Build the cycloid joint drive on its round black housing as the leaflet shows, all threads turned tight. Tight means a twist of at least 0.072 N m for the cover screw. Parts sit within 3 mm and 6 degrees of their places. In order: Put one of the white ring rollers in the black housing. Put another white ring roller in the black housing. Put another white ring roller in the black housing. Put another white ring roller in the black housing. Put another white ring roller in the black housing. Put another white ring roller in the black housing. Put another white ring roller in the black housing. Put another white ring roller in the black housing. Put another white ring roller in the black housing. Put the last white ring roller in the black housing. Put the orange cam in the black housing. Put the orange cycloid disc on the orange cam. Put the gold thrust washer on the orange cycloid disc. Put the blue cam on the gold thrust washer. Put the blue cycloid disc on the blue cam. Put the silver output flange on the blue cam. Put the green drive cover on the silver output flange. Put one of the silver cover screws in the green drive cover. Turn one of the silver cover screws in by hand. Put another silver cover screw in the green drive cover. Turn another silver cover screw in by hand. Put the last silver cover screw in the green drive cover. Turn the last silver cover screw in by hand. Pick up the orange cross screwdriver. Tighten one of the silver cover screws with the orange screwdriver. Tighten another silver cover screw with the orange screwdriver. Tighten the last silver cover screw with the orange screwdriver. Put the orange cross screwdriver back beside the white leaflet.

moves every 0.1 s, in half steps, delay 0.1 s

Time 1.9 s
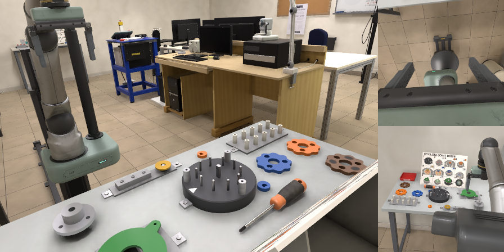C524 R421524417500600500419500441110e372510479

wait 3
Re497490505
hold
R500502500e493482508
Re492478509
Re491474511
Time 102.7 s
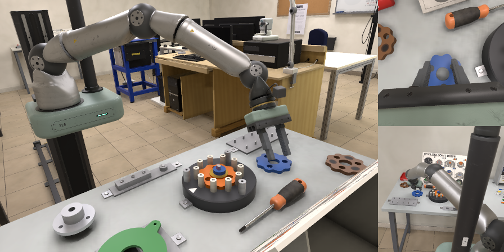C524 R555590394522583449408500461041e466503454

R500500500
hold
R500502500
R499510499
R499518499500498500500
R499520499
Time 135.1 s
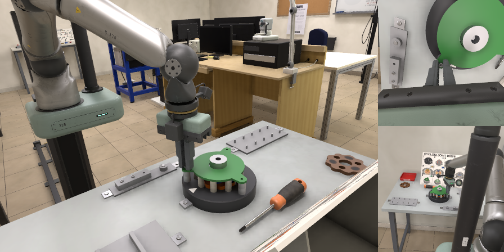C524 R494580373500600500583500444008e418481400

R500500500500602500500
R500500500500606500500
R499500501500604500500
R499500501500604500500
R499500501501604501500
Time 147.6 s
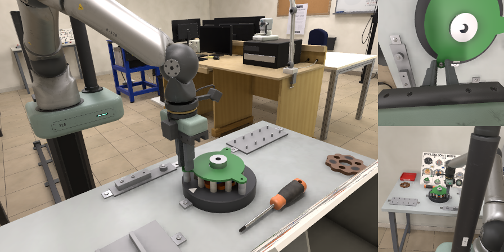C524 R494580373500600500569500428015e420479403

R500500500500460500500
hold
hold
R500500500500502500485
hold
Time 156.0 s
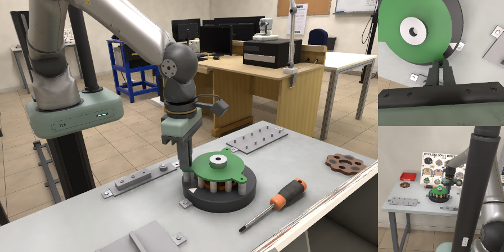C524 R494580373500600500444500417007e427475412

R500500500500604500500
R500500500500604500500e517496519
R500500500500604500500
R500500500500606500500
R500500500500606500500
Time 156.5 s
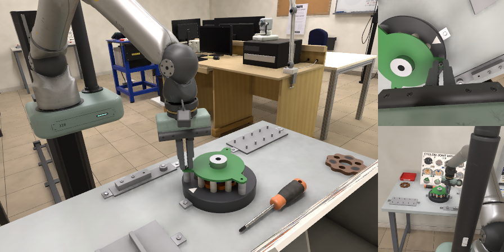C524 R494580373500600500400500502007e432473419

R500500500500604500500
R500500500501604501500
R500500500500604503500
R500500500499604501500
R500500500500606500500
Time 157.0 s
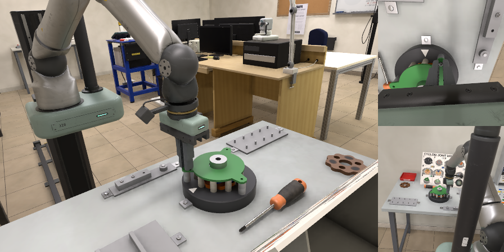C524 R494580373500600500448500585007e439473426

R499500501500606500500
R499500501499604501500e517504522
R499500501499604501500
R499500501500598500500
R499500501500560500500
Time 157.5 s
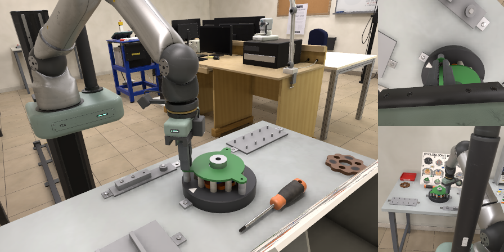C524 R494580373500600500544500590007e444475432

R499500501500520500500
hold
hold
R499500501501498501513
hold
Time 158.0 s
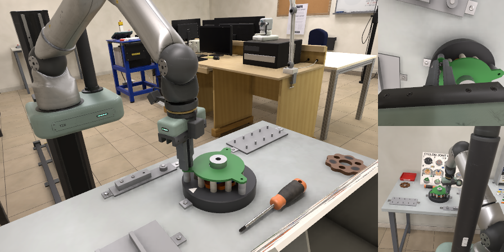C524 R494580373501600500559500580007e444475433

hold
hold
R500486500
R497460500
R489454503500482500500
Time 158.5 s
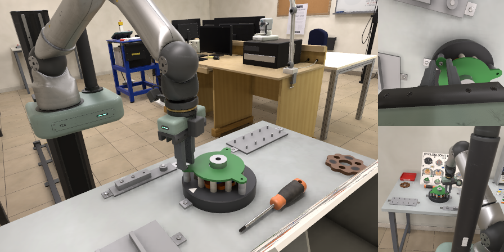C524 R494576373500600500559500581020e443473434

R476468508500452500500
R468486508500430500500
R461494509500422500500
R459498511500420500500
R459500511500418500500
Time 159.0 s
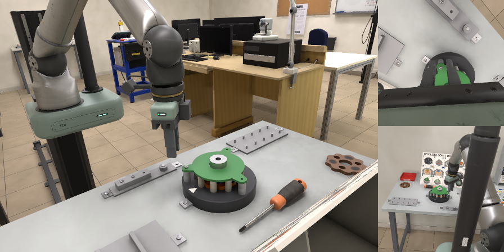C524 R485572376500600500501500600020e434464433

R459500511500418500500
R459500511500420500500
R459500511501420501500
R459500511501418501500
R462502511500418500500
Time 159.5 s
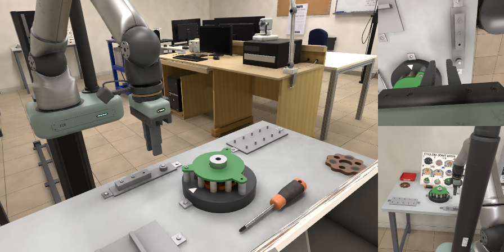C524 R475572379500600500436500577020e426459431

R464504512500420500500
R466508509500420500500
R469510506501418501500e464492477
R470518508501422501500
R469528509500430500500
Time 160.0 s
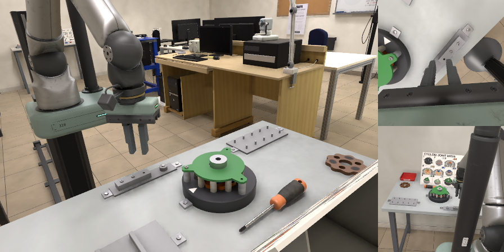C524 R465574381500600500400500503020e414455425

R472546509500450500500
R476568505500478500500
R486574503
R494556503
R499530501
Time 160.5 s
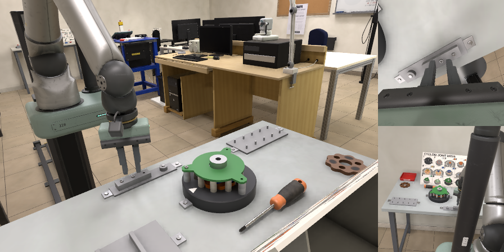C524 R460589383500600500402500480020e415459420

R500512500
hold
hold
R499500499500500500480
hold
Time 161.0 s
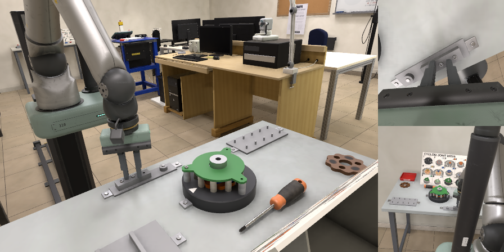C524 R460592383500600500402500480009e417461418

R500500500
hold
R500496500
R500474500
R501448501500498500500
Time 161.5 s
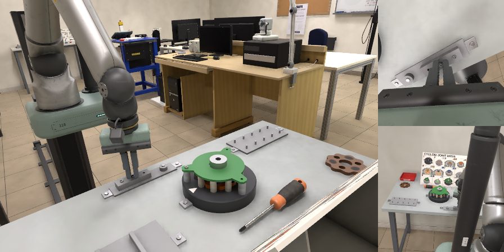C524 R460589383500600500402500480007e416460419

R516426504500492500500
R533422506501480501500
R538442506501454501500
R537470505500430500500
R540486505500420500500
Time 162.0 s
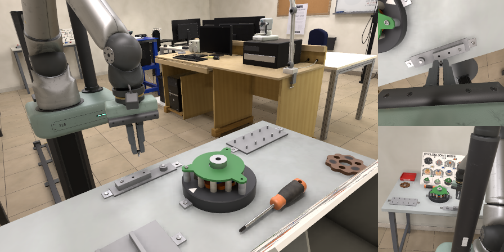C524 R467573384500600500414500449007e412455424

R545492507500418500500
R550496509500418500500
R551500507500420500500
R554500507501420499500
R555500509501418499500e512530470
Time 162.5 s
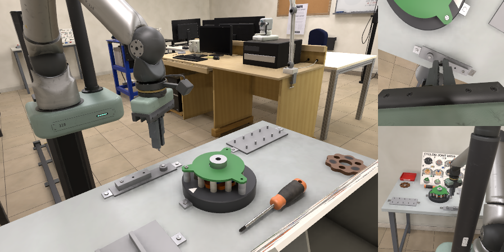C524 R481572386500600500474500403007e415460418

R553500509499418499500e513532471
R553502509499420499500
R554500507500420500500
R554500507500420500500
R554500510500418500500
